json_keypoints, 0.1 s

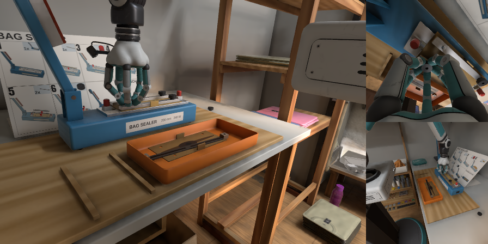R 573 232 111, 0 0 -100, -22 -98 0, 19, tips 0 -18 146, 16 -6 145, 11 14 146, -10 14 145, -16 -6 145. Base. Camera 34 494 264, 72 -61 -33, -63 -78 6
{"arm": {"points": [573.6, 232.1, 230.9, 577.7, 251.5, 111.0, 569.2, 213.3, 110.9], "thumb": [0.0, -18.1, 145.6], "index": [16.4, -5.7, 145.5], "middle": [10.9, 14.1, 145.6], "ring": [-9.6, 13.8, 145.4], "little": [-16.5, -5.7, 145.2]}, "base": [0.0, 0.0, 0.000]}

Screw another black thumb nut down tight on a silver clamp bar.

{"arm": {"points": [573.8, 232.8, 232.2, 581.5, 242.4, 112.2, 565.7, 223.3, 112.3], "thumb": [0.0, -15.0, 144.6], "index": [13.3, -4.1, 144.0], "middle": [8.9, 11.6, 144.6], "ring": [-7.6, 10.8, 143.9], "little": [-14.0, -4.2, 144.2]}, "base": [0.0, 0.2, 0.000]}
